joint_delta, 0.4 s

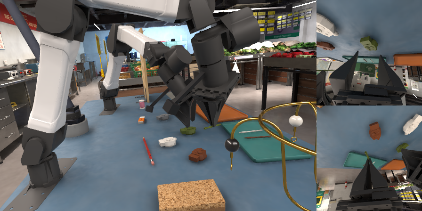R joints 1 21 84 58 70 -40, 466 -259 103, 27 34 -90, -71 70 6, 3. L joints 49 37 77 32 105 21, 430 -79 43, 54 -24 -80, 40 92 0, 57. Camera 360 -707 274, -4 96 -26, 100 2 -8

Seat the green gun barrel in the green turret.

R500500500500500500497 L502508532461500501500
